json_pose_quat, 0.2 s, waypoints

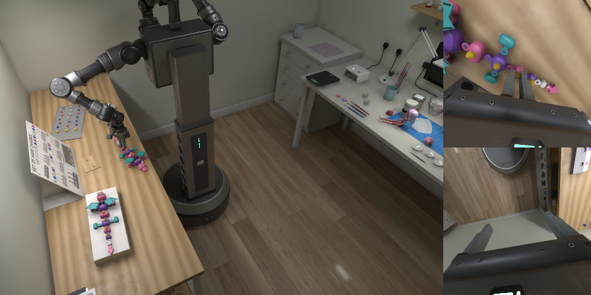R 455 34 417, 0 0 -100, 0 100 0, 110. L -45 426 40, 0 0 -100, 86 51 0, 10. Base. Camera -1542 542 1299, 65 -33 -68, -46 -89 0
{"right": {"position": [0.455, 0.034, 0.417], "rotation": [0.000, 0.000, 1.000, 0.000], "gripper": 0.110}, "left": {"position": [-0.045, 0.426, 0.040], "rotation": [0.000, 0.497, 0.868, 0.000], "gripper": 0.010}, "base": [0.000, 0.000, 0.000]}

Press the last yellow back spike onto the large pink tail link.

{"right": {"position": [0.456, 0.034, 0.417]}, "left": {"position": [-0.045, 0.427, 0.040], "rotation": [0.000, 0.497, 0.868, -0.001], "gripper": 0.000}}
